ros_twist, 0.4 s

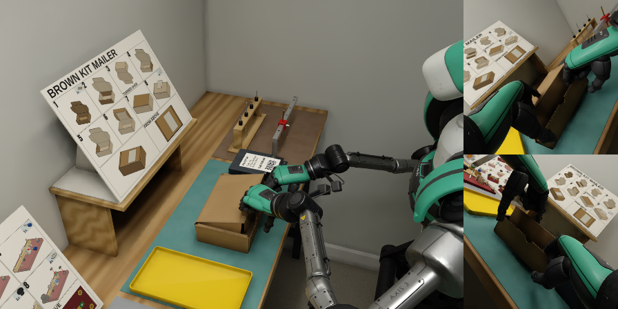R 460 -63 55, 39 19 -90, 80 41 44, 18, tips 15 24 125, 14 71 126, 6 43 75, -10 41 66, -21 39 60. L 472 49 100, 34 -18 -92, -82 43 -39, 59, tips 15 7 124, 14 -92 127, 6 -43 75, -10 -41 66, -21 -39 59. Base. Camera 205 873 871, 31 -77 -56, -93 -38 1

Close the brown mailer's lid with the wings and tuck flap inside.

right_twist: {linear: {x: -0.002, y: -0.001, z: 0.001}, angular: {x: 0.00, y: 0.00, z: 0.00}}
right_gripper: {position: 0.023}
right_thumb: {thumb_x: 0.000, thumb_y: 0.000, thumb_z: 0.000}
right_index: {index_x: 0.003, index_y: 0.000, index_z: 0.000}
right_middle: {middle_x: 0.000, middle_y: 0.000, middle_z: 0.000}
right_ring: {ring_x: 0.000, ring_y: 0.000, ring_z: 0.000}
right_little: {little_x: 0.000, little_y: 0.000, little_z: 0.000}
left_twist: {linear: {x: -0.005, y: 0.000, z: -0.015}, angular: {x: 0.00, y: 0.00, z: 0.00}}
left_gripper: {position: 0.047}
left_thumb: {thumb_x: 0.000, thumb_y: 0.000, thumb_z: 0.000}
left_index: {index_x: 0.001, index_y: -0.015, index_z: -0.002}
left_middle: {middle_x: 0.000, middle_y: 0.000, middle_z: 0.000}
left_ring: {ring_x: 0.000, ring_y: 0.000, ring_z: 0.000}
left_little: {little_x: 0.000, little_y: 0.000, little_z: 0.000}
cmd_vel: {linear: {x: 0.000, y: 0.000}, angular: {z: 0.000}}
